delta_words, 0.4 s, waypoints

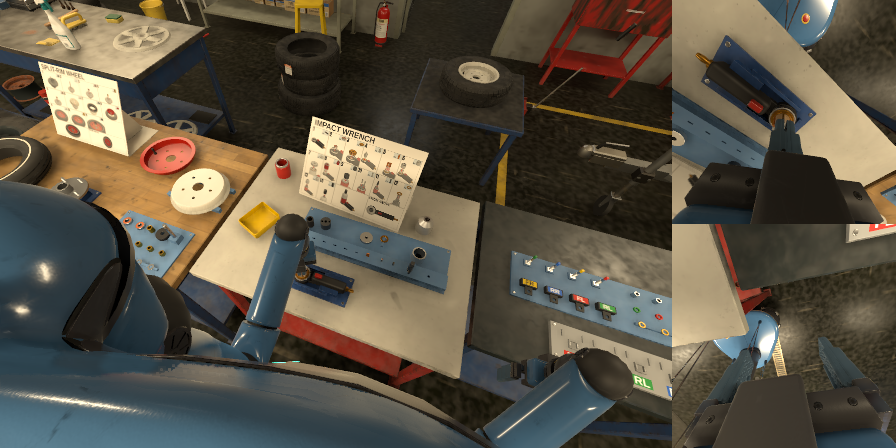R 446 748 53, 0 100 0, 94 0 -34, 94. L -99 777 352, 0 100 0, -99 0 -17, 2. Base. Camera 1733, 1 83 55, 100 -1 0

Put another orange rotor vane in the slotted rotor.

R right 0 tipaway 0 L down 15 close 1 B500500500
